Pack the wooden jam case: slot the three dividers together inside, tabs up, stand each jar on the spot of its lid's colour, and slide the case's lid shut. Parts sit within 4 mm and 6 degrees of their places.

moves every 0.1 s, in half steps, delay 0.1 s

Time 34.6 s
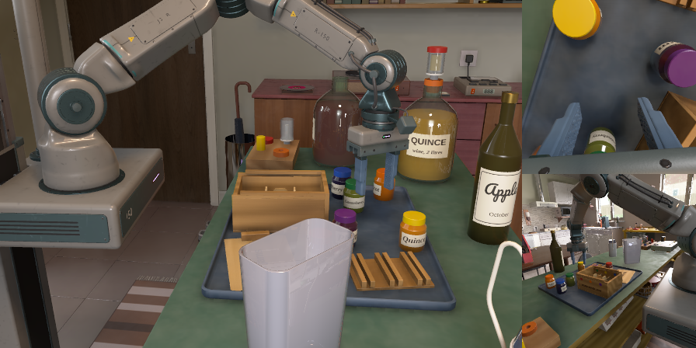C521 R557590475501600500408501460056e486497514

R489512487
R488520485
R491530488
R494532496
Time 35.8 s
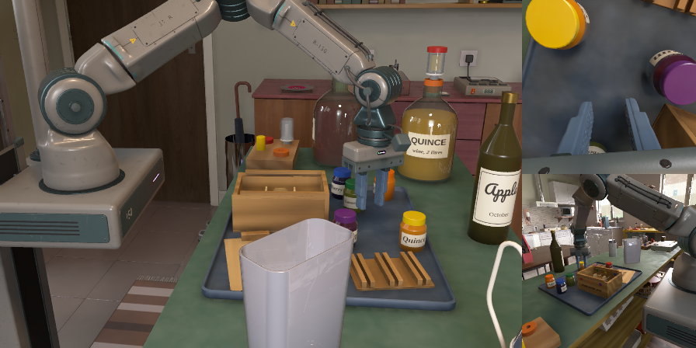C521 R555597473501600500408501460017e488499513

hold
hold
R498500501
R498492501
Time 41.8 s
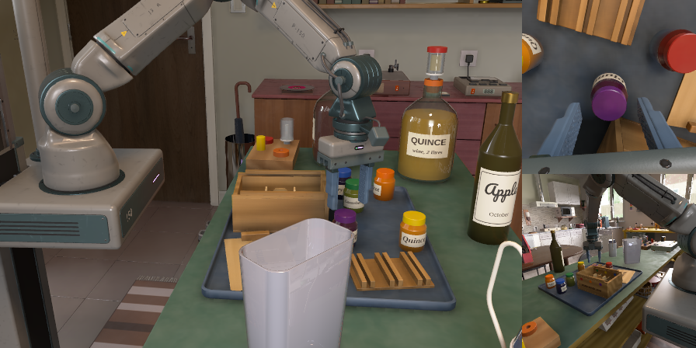C521 R541590459500600500409500459056e482489508

R502528499
R500526500
R500522500
R500518500
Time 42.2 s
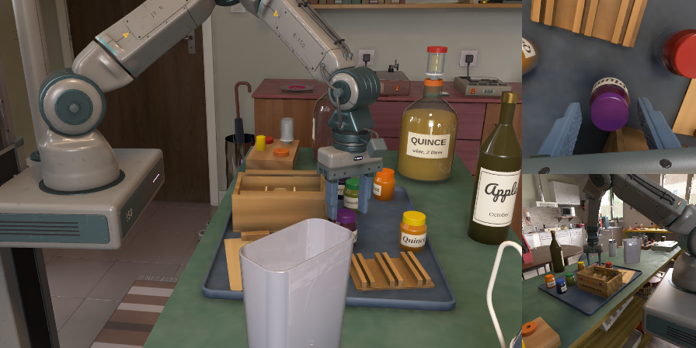C521 R541596459501600500408501460056e484491507

hold
hold
R500502500500500500460
R500502500500500500460
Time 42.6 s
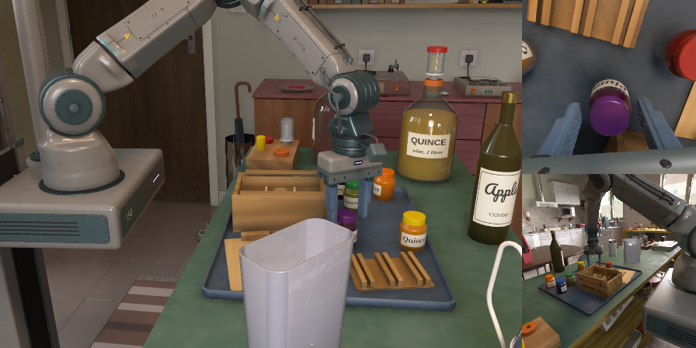C521 R541597459501600499408501460039e485492507

R500502500500500500461
hold
R500500500
R500492500
R500482500
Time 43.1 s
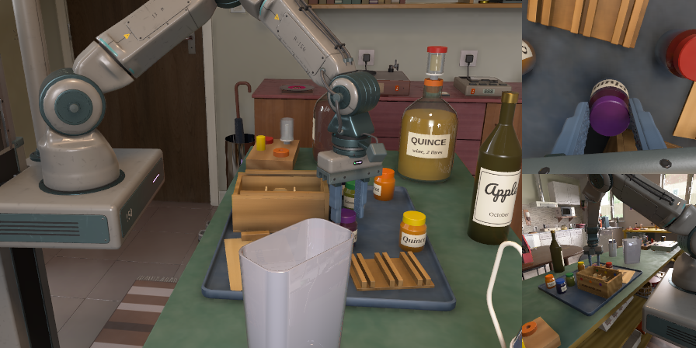C521 R541597459501600499408501460039e485492507

R500468500
R498452501
R495430504500498500500e469464508
R487416511e457456511
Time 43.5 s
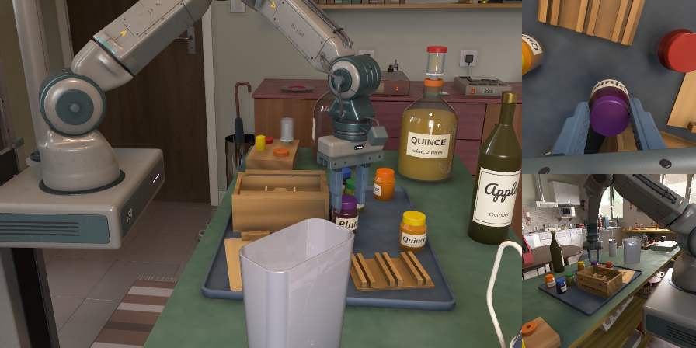C521 R541586459501600499409501460039e480487508

R468418528500494500500e439444515
R448432542501488502500e425438521
R432458557500484500500
R425482566500484500500
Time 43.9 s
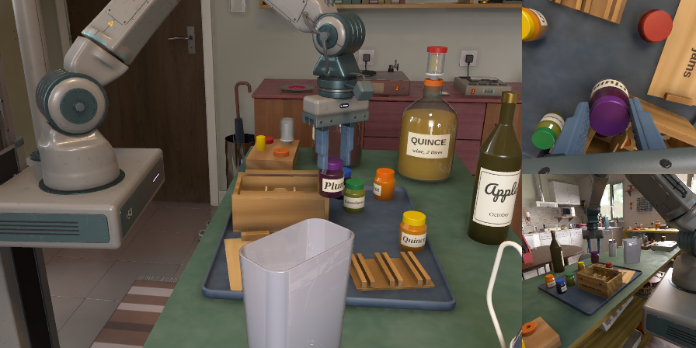C521 R533572466501600500411501454039e470478511

R422496569501484502500
R420500570501482502500
R420502570501482502500
R421502568500484500500e413462498
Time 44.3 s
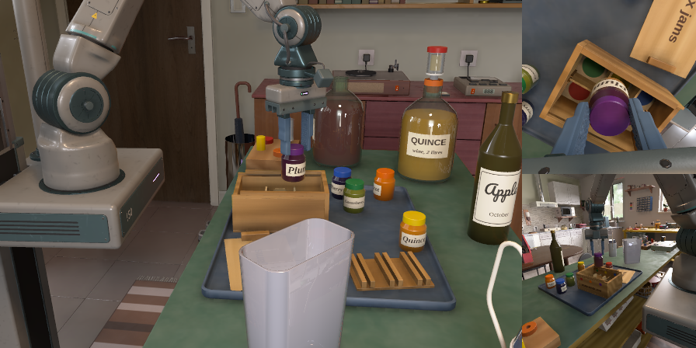C521 R516571481501600500418501443039e452467514

R424502564500484500500e416466490
R433504559501486502500e426472482
R452510541501490502500
R475518523500494500500
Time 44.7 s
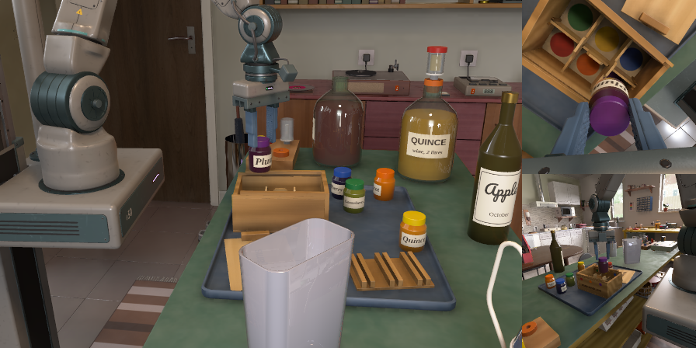C521 R501571495501600500424501435039e435460513

R491514510
hold
hold
R502502499
hold
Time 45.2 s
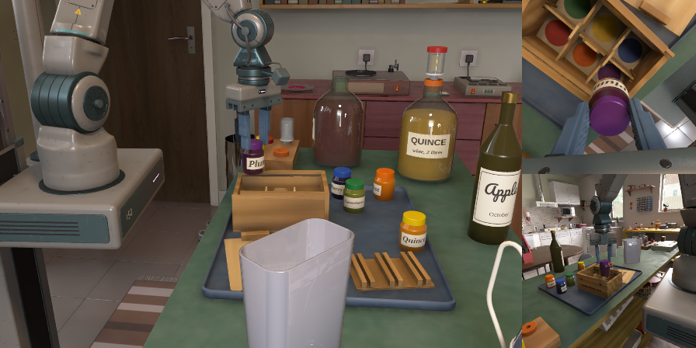C521 R499573497501600500426501433039e433459512

hold
hold
R502504499
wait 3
R500508500
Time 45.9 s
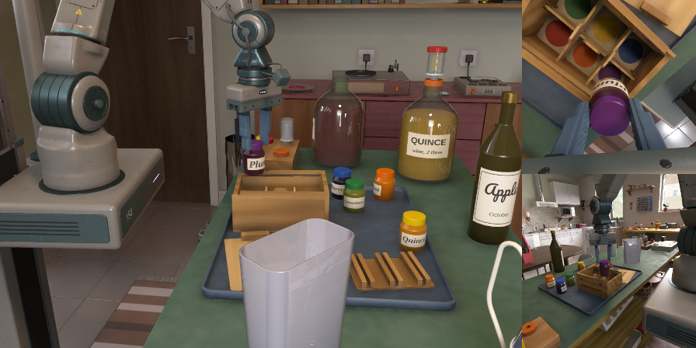C521 R499573497501600500426501433039e433459513

R500516500
R499532498
R499546498
R500560500
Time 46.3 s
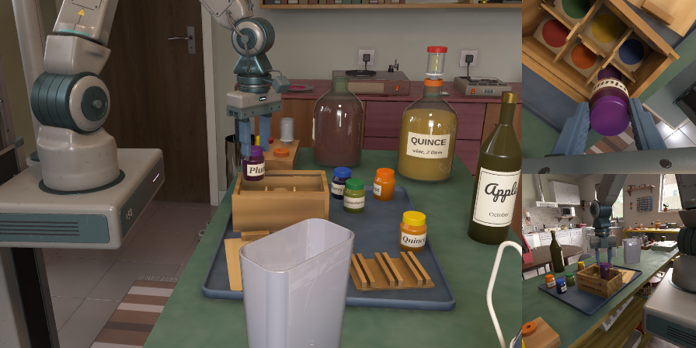C521 R499578496501600500426501433039e435460514

R500566500
R502562499
R500554500
R500538500
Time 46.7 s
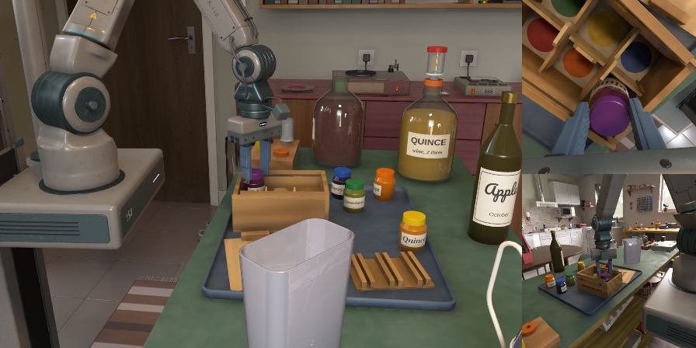C521 R499591497501600500426501433039e446466518

R500524500
R500516500
R499512498
hold
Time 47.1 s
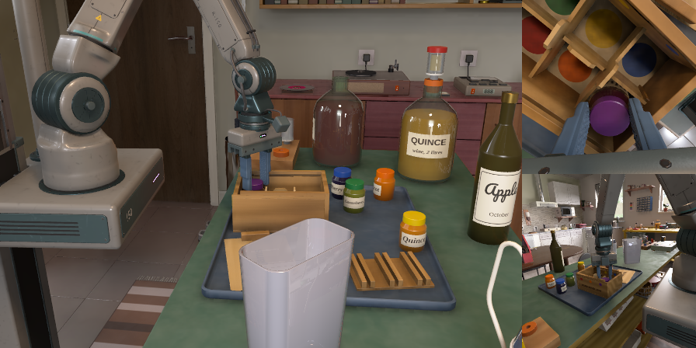C521 R499596497501600500426501433039e451468519

hold
hold
R500504500501500502510
R500504500501500502506
hold
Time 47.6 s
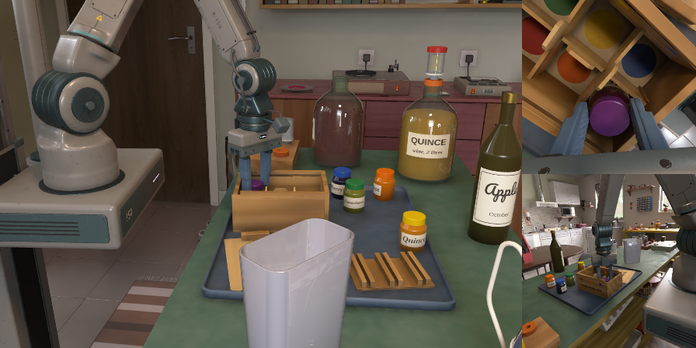C521 R499596497501600500426501433049e451469519

hold
R500496500
R500484500
R500470500e463482499
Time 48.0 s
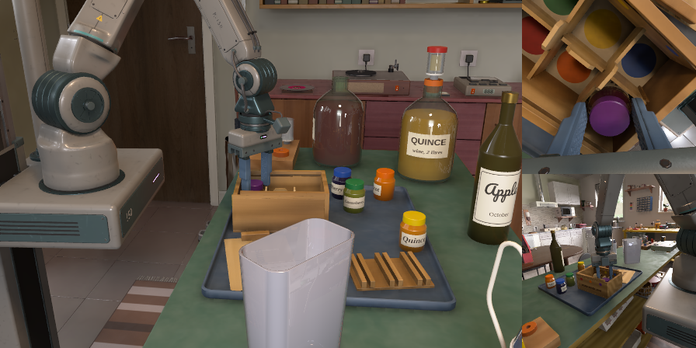C521 R499595497500600500426500433045e450468519

R499456498e455478494
R505454490499496498511e457474485
R514464471498488494500
R525480449494480491500
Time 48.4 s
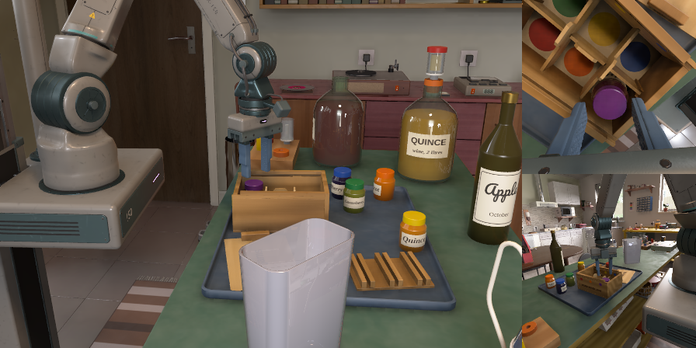C521 R499587496501600500426501432056e444465518

R533494431494474490500
R536504421493470488500
R539506418494468485500
R537506419494468485500
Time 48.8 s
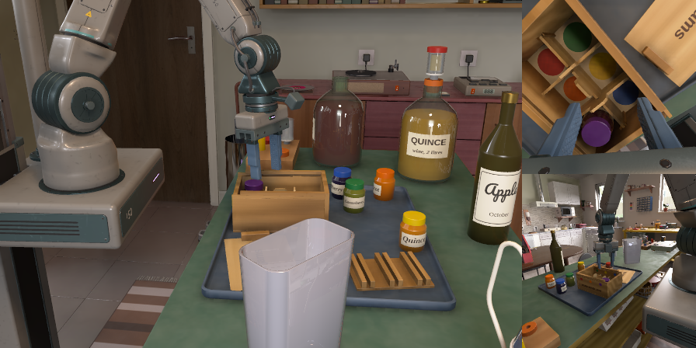C521 R507584480510599497443503418056e448463507

R537506419493468488500
R537506421493468488500
R537506421492468486500
R537504419492468486500e516502442
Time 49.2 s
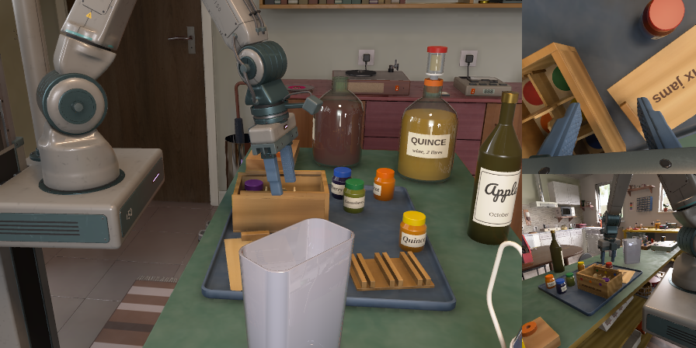C521 R514585465519598496461504408056e453463498

R537504419492468486500e517504440
R537508425495470487500e515506434
R532514429495472487500e514510432
R524522446496478491500
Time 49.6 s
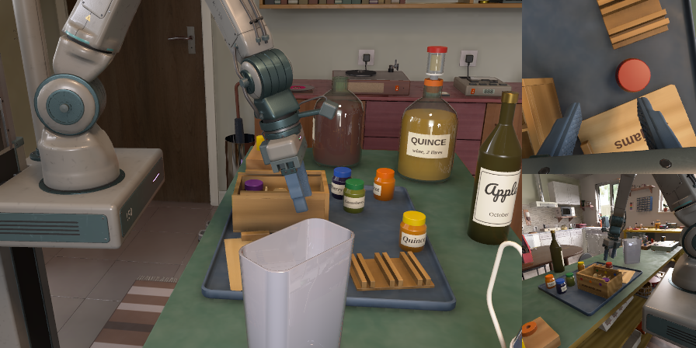C521 R522585448530595496484501401056e458464484

R512530471498488494500
R505528491
hold
R500504500
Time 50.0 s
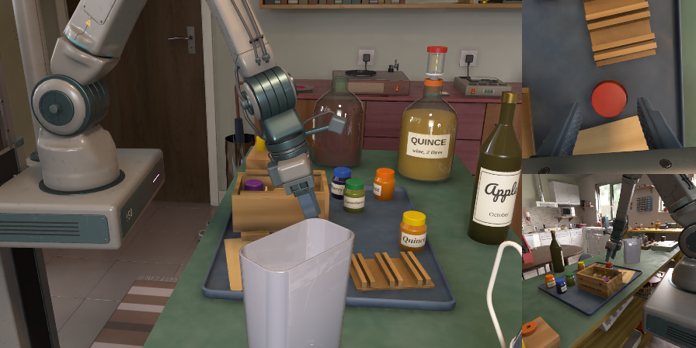C521 R525590440535594498494500400056e462468474

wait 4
R498504501
hold
hold
hold
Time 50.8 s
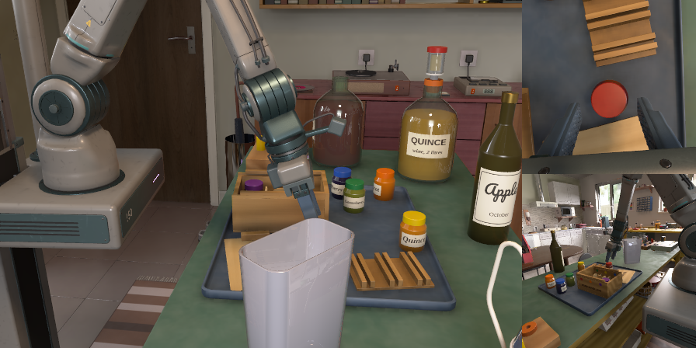C521 R525590440535594498494500400056e462468474

R500514500497498499500
R500524500
R499530498
R500528500
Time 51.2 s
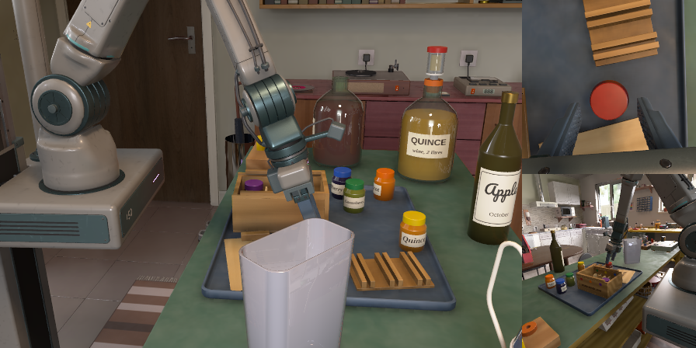C521 R525593440535594497495499400056e463468472

R500524500
R500518500
hold
R498506501
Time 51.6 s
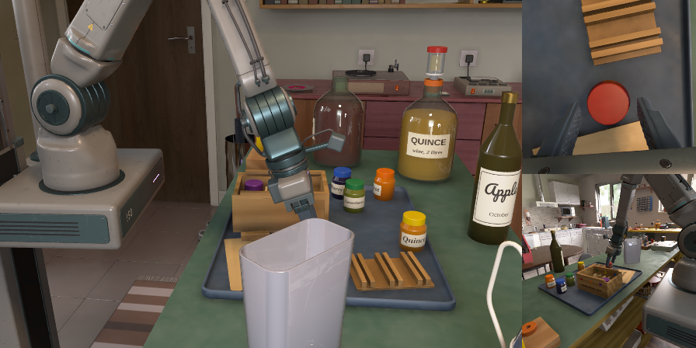C521 R525597440535594497495499400056e465470469

hold
R499504498500500500460
R500502500500500500460
R498502501500500500460
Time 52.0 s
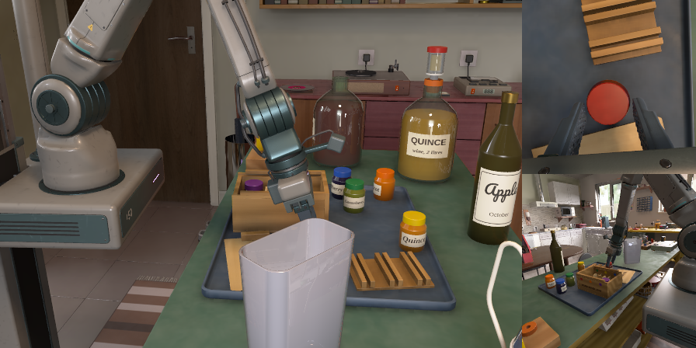C521 R525597440535594497495499400039e465471468

R498502501500500500490
R499498498500500500490
R500488500500500500490
R500476500
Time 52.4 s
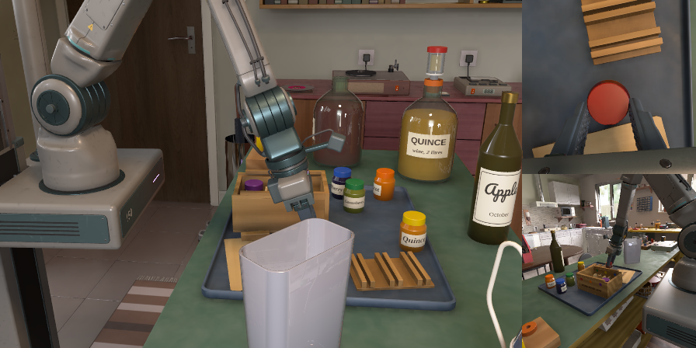C521 R525596440535594497495499400039e464470470

R498464501
R499448503500498500500
R500426506
R500418522500492500500
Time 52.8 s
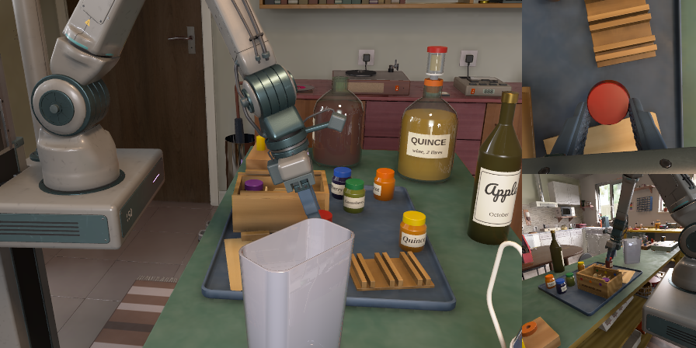C521 R525587441535594497496499400039e461467475

R500422543500482500500
R502442564500474500500
R502468577500468500500
R503490583500464500500
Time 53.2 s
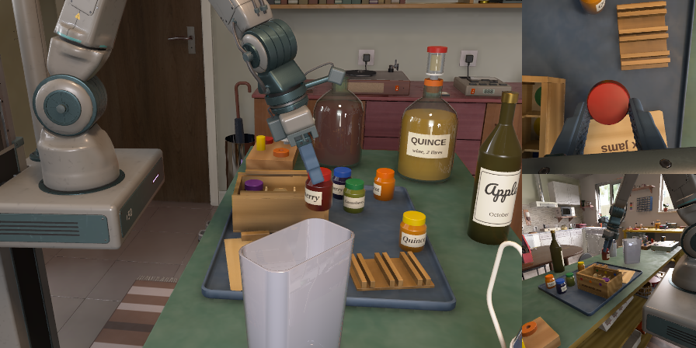C521 R525572451535594502510499401039e449460482

R503500583502464499500
R501502585502466499500
R500502586500466500500
R500502586500464500500
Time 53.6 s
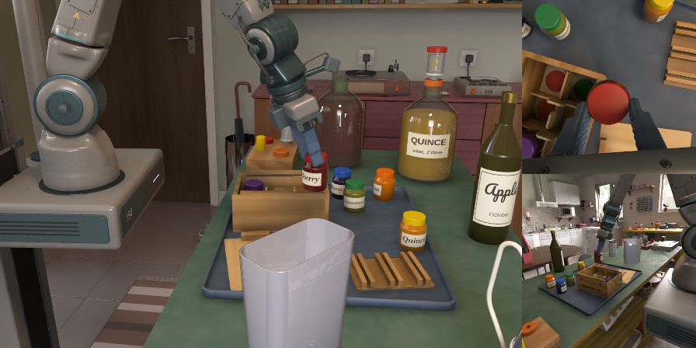C521 R526571469533594511536499407039e445459484

R501502584502464499500e495498519
R501502579502466499500e497498519
R500502577500468500500
R500508560500476500500
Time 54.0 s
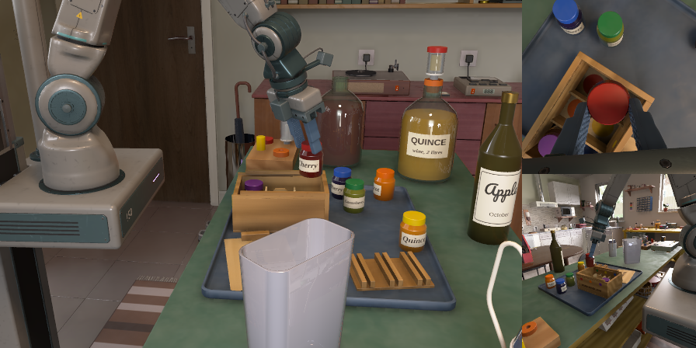C521 R526571487529594520559499419039e445458488

R499516537500484500500
R500516517
R500510504
hold
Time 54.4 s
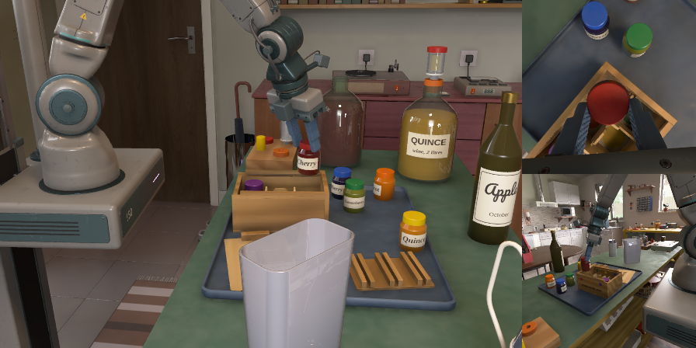C521 R526573495527594522567499425039e447459490

hold
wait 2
R500508500500498500500
R498518501
R500532500
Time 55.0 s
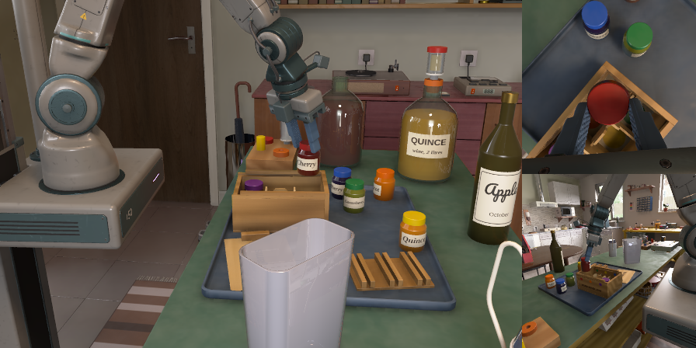C521 R526574495527594522567499426039e447460490

R500546500
R499560498
R499566498
R500564500
